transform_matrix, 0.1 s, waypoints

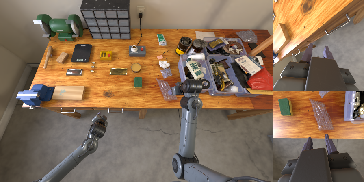R 459 -291 337, 27 5 -96, 0 -100 -5, 45. L 407 225 182, 56 13 -82, -66 -53 -53, 40. Base. Head -8 67. Camera 218 -8 1020, 39 -6 -92, -15 -99 0
right matrix: 0.963 0.003 0.271 0.459 -0.010 -0.999 0.047 -0.291 0.271 -0.048 -0.961 0.337; gripper: 0.045
left matrix: 0.506 -0.658 0.557 0.407 -0.836 -0.534 0.128 0.225 0.213 -0.531 -0.820 0.182; gripper: 0.040
base: 0.000 0.000 0.000
head: -0.148 1.169

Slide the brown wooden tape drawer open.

right matrix: 0.962 0.001 0.273 0.455 -0.010 -0.999 0.040 -0.381 0.273 -0.041 -0.961 0.347
left matrix: 0.258 -0.685 0.681 0.383 -0.952 -0.302 0.057 0.198 0.167 -0.663 -0.730 0.162
head: -0.146 1.169
